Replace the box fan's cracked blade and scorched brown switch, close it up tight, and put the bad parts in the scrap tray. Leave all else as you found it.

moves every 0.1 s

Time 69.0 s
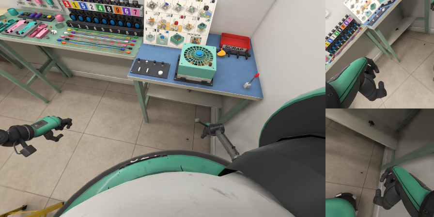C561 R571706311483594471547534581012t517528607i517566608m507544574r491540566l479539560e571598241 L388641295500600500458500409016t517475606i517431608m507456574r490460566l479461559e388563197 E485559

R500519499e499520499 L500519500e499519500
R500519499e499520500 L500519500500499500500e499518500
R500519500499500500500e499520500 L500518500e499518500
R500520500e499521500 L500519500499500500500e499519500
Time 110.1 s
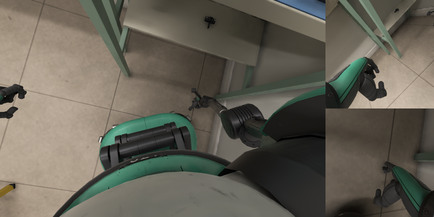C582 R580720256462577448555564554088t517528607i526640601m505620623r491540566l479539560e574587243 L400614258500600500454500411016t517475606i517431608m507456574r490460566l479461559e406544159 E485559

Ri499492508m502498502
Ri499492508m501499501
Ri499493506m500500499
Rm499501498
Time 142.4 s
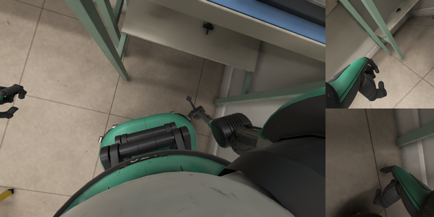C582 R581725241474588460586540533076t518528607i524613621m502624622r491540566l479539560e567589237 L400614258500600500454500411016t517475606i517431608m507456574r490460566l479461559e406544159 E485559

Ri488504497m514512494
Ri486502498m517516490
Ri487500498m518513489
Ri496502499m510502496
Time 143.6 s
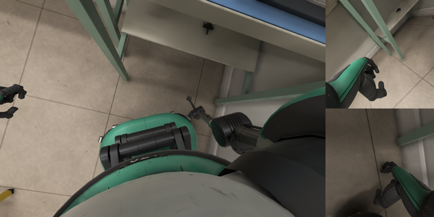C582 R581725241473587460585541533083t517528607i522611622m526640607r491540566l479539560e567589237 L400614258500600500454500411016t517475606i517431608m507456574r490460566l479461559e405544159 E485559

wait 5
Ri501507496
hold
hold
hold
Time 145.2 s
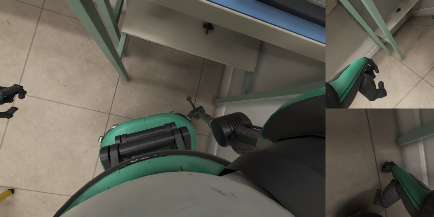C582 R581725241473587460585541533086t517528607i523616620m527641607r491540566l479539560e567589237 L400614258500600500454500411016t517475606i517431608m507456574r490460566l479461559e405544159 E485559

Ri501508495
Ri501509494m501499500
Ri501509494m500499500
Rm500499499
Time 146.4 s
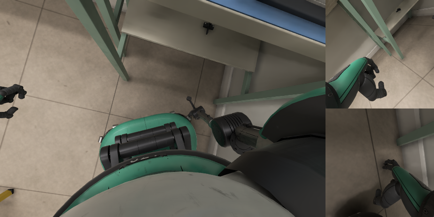C582 R581725241473587460585541533093t517528607i523625614m528646598r491540566l479539560e567589237 L400614258500600500454500411016t517475606i517431608m507456574r490460566l479461559e405544159 E485559

hold
hold
R500498500
R500495500
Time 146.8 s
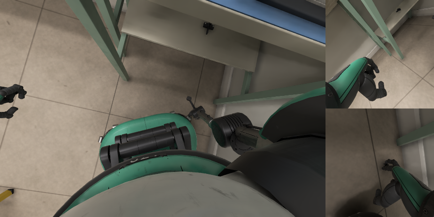C582 R581724241473587460585541533092t517528607i523623616m528646598r491540566l479539560e567589236 L400614258500600500454500411016t517475606i517431608m507456574r490460566l479461559e405544159 E485559

R500493499
R500494500
R500494500
R500494500
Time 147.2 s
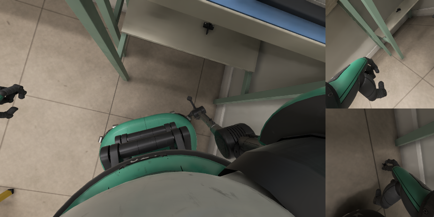C582 R581722241473587460585541532092t517528607i523623616m528646598r491540566l479539560e570588228 L400614258500600500454500411016t517475606i517431608m507456574r490460566l479461559e405544159 E485559

R500494499
R499494500
hold
hold
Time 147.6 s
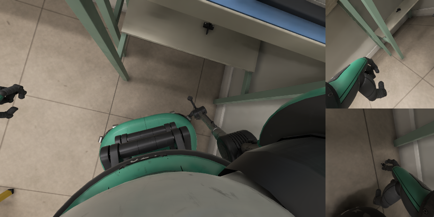C582 R581720240473587460585541532092t517528607i523623616m528646598r491540566l479539560e571587223 L400614258500600500454500411016t517475606i517431608m507456574r490460566l479461559e405544159 E485559

hold
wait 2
Ri501506496
hold
hold
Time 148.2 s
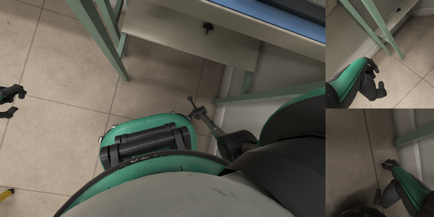C582 R581720240473587460585541532095t518528607i524628612m528646598r491540566l479539560e571587223 L400614258500600500454500411016t517475606i517431608m507456574r490460566l479461559e405544159 E485559

hold
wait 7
R501500500
hold
hold
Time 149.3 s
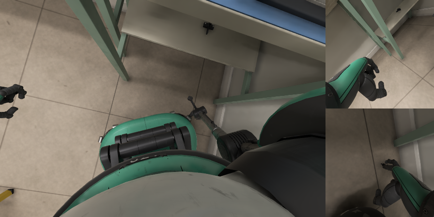C582 R581720240473587460585541532095t518528607i524629612m528646598r491540566l479539560e571587223 L400614258500600500454500411016t517475606i517431608m507456574r490460566l479461559e405544159 E485559

hold
hold
Ri500497502
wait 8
R503498498499498503500
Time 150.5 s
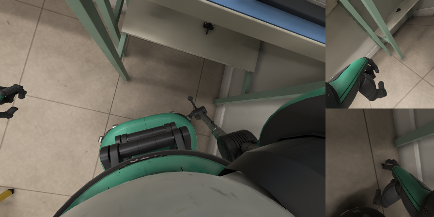C582 R581720240473587460585542533093t518528607i524626614m528646598r491540566l479539560e571587223 L400614258500600500454500411016t517475606i517431608m507456574r490460566l479461559e405544159 E485559

R506497496498496505500
R508496496498495506500
R508496497499495506500
R508495496499495507500
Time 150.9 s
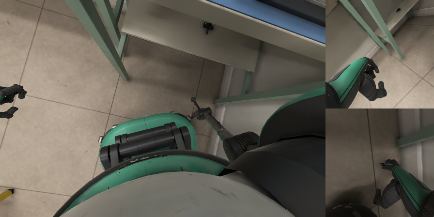C582 R584718238468583455578550537093t517528607i524626614m528646598r491540566l479539560e575586222 L400614258500600500454500411016t517475606i517431608m507456574r490460566l479461559e405544159 E485559

R508495496498495507500
R507496496498495506500
R507497496498495506500
R505500498
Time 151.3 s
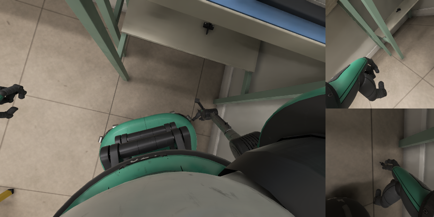C582 R587716236464579450571558541094t517528607i524626614m528646598r491540566l479539560e580584222 L400614258500600500454500411016t517475606i517431608m507456574r490460566l479461559e405544159 E485559

R502503500
R500505500
R500505500
hold
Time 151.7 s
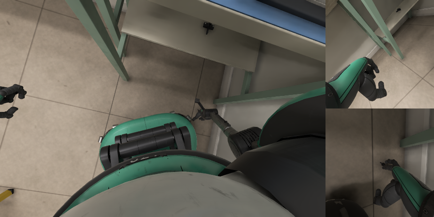C582 R587718236464579450570558541093t518528607i524626614m528646598r491540566l479539560e579585225 L400614258500600500454500411016t517475606i517431608m507456574r490460566l479461559e405544159 E485559

hold
hold
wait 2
R500501500
hold
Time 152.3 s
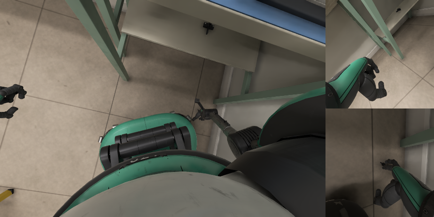C582 R587719236464579450570558541094t517528607i524626614m528646598r491540566l479539560e579586226 L400614258500600500454500411016t517475606i517431608m507456574r490460566l479461559e405544159 E485559

R500502500
R500502500
R500502500
R500502500
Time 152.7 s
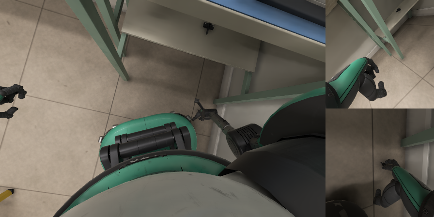C582 R587720236464579450570558541094t517528607i524626614m528646598r491540566l479539560e578586228 L400614258500600500454500411016t517475606i517431608m507456574r490460566l479461559e405544159 E485559

R500502500
R500502500
R500502500
R501502500
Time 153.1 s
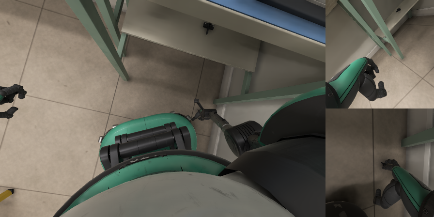C582 R587721236464579450570558541093t518528607i524626614m528647597r491540566l479539560e577587230 L400614258500600500454500411016t517475606i517431608m507456574r490460566l479461559e405544159 E485559

R501502500
R500502500i499500500
Rm500500499
Ri499499501m500500499
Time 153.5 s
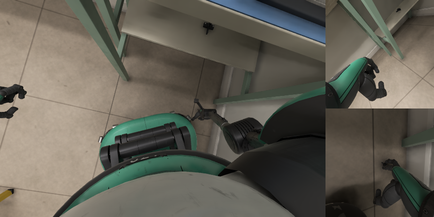C582 R587721236464579450570558541094t517528607i523625614m528647596r491540566l479539560e576587232 L400614258500600500454500411016t517475606i517431608m507456574r490460566l479461559e405544159 E485559

Ri499500500m500500499
Ri500501500m500500499
hold
hold
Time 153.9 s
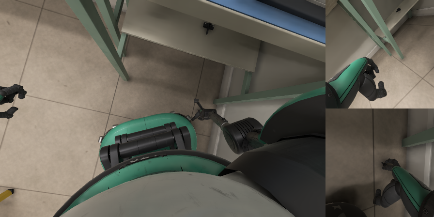C582 R587721236464579450570558541094t517528607i523625614m528647595r491540566l479539560e576587233 L400614258500600500454500411016t517475606i517431608m507456574r490460566l479461559e405544159 E485559

hold
hold
hold
hold
hold
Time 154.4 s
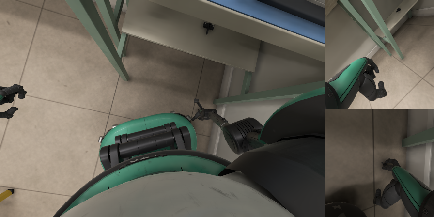C582 R587721236464579450570558541094t517528607i523626614m528647595r491540566l479539560e576587232 L400614258500600500454500411016t517475606i517431608m507456574r490460566l479461559e405544159 E485559

Ri501502499
hold
hold
Ri501501499m500500499
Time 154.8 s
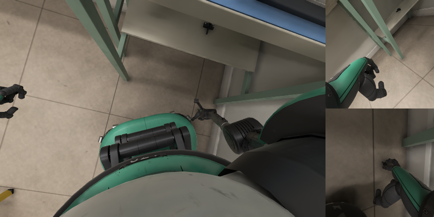C582 R587721236464579450570558541095t517528607i524627613m528647595r491540566l479539560e576587232 L400614258500600500454500411016t517475606i517431608m507456574r490460566l479461559e405544159 E485559

hold
Rm500500498
Ri500502498m500500499
Ri500503498
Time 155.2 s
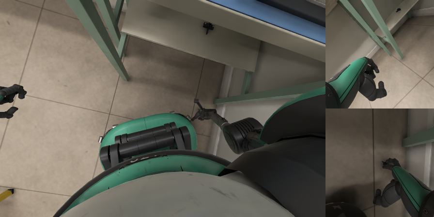C582 R587721236464579450570558541095t518528607i525628612m528648593r491540566l479539560e576587232 L400614258500600500454500411016t517475606i517431608m507456574r490460566l479461559e405544159 E485559

Ri500503498
Ri500503498
Ri499501499m500499499
Ri499501499m500500499
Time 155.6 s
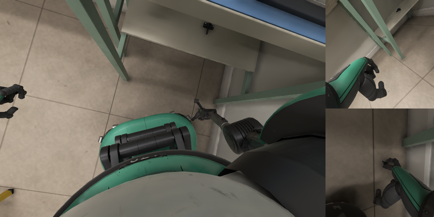C582 R587721236464579450570558541096t517528607i524629611m527648591r491540566l479539560e576587232 L400614258500600500454500411016t517475606i517431608m507456574r490460566l479461559e405544159 E485559

Rm500500499
Ri500502499m500500499
Ri501502498m500500498
Ri501501499
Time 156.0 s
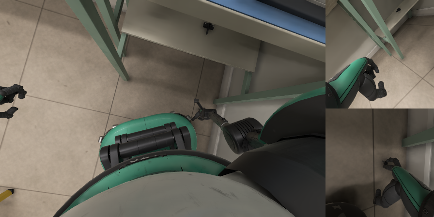C582 R587721236464579450570558541096t517528607i524630611m527649589r491540566l479539560e576587232 L400614258500600500454500411016t517475606i517431608m507456574r490460566l479461559e405544159 E485559

Rm500500499
Ri501501499m500500499
Ri500502499
Ri500502499
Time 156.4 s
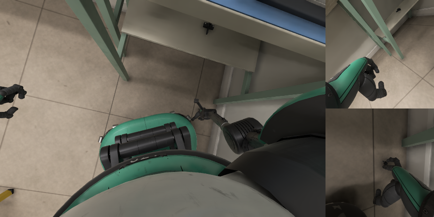C582 R587721236464579450570558541096t518528607i525629611m527649588r491540566l479539560e576587232 L400614258500600500454500411016t517475606i517431608m507456574r490460566l479461559e405544159 E485559

hold
R500499500i500501499
hold
R500498500i500501499
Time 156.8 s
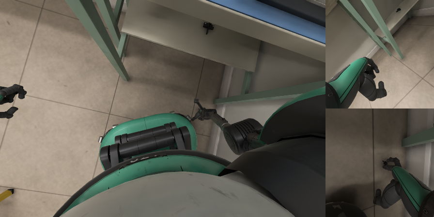C582 R587721236464579450570558541096t517528607i524629612m527649588r491540566l479539560e576587232 L400614258500600500454500411016t517475606i517431608m507456574r490460566l479461559e405544159 E485559

R500498500
R500498500
R500497500i500502499
R500496500
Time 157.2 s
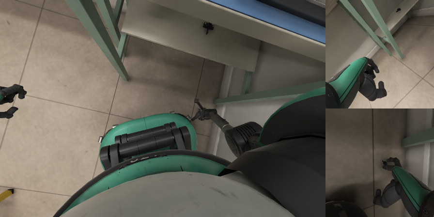C582 R587720236464579450570558541096t517528607i524628612m527649588r491540566l479539560e577586229 L400614258500600500454500411016t517475606i517431608m507456574r490460566l479461559e405544159 E485559

R500494500
R500493500i500501499
R500493500i500501499
R499494500
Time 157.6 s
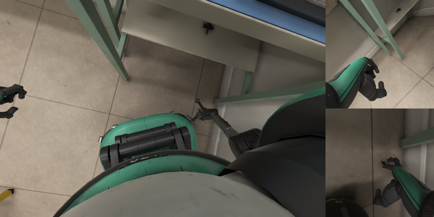C582 R587717237464579450570558541096t518528607i524630611m527649588r491540566l479539560e580585224 L400614258500600500454500411016t517475606i517431608m507456574r490460566l479461559e405544159 E485559

R499495499i500502498
R500497500501500501500
Ri500501499
R500500500500500500500i500499501
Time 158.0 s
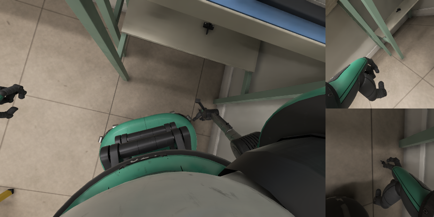C582 R587716236463579451570558541096t517528607i524631609m527649588r491540566l479539560e581584222 L400614258500600500454500411016t517475606i517431608m507456574r490460566l479461559e405544159 E485559

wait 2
Ri500501500
hold
Ri500501499
R501500501498501502500i500501499
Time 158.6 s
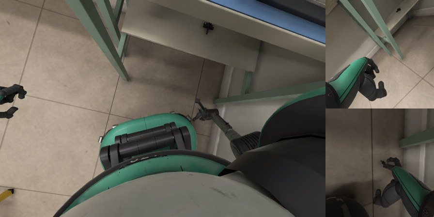C582 R587716236463579450570559541096t517528607i524631610m527649588r491540566l479539560e581584222 L400614258500600500454500411016t517475606i517431608m507456574r490460566l479461559e405544159 E485559

R503500504495503507500
R503500506494503509500
R502501505
R500502501
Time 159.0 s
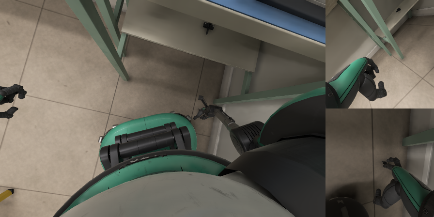C582 R588717238455572447566567535096t518528607i525632609m527649588r491540566l479539560e581585230 L400614258500600500454500411016t517475606i517431608m507456574r490460566l479461559e405544159 E485559

R500502499
R500503500
R500503501
R500503500
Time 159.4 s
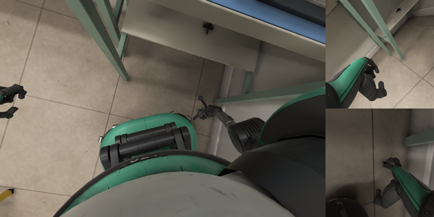C582 R588718238455572447566567535096t517528607i525632609m527649588r491540566l479539560e580586233 L400614258500600500454500411016t517475606i517431608m507456574r490460566l479461559e405544159 E485559

R500503500
R500503500
R501503500
R501503500
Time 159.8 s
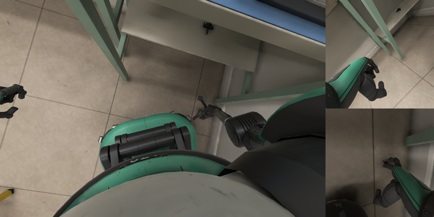C582 R588719238455572447566567535096t517528607i524632609m527649588r491540566l479539560e578587237 L400614258500600500454500411016t517475606i517431608m507456574r490460566l479461559e405544159 E485559

hold
Rm500500499
Ri500499501
Rm500499499
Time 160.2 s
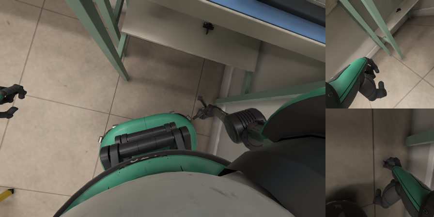C582 R588720238455572447566567535096t518528607i524631609m527649587r491540566l479539560e577587240 L400614258500600500454500411016t517475606i517431608m507456574r490460566l479461559e405544159 E485559

Rm500499500
Ri500500499
Ri500501499
hold
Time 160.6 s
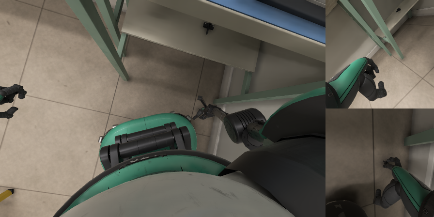C582 R588720238455572447566567535096t517528607i524631609m527648587r491540566l479539560e577587240 L400614258500600500454500411016t517475606i517431608m507456574r490460566l479461559e405544159 E485559

Ri501503498
hold
Ri501501499m500499500
Ri501501499m500498501
